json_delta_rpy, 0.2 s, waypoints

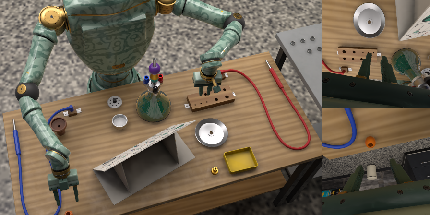R 715 -349 120, 54 -6 -84, 4 100 -4, 61. L 462 303 252, 0 0 -100, -18 -98 0, 22. Base. Camera 1387 -223 1719, -51 19 -84, 30 95 3

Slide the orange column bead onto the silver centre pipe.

{"right": {"position": {"x": 10.8, "y": -11.8, "z": -46.2}, "rotation": {"roll": 0.6, "pitch": -3.9, "yaw": -7.0}}, "left": {"position": {"x": 0.0, "y": 0.2, "z": -0.2}}, "base": {"forward": 0.0, "left": 0.1, "turn_left": 0.0}}
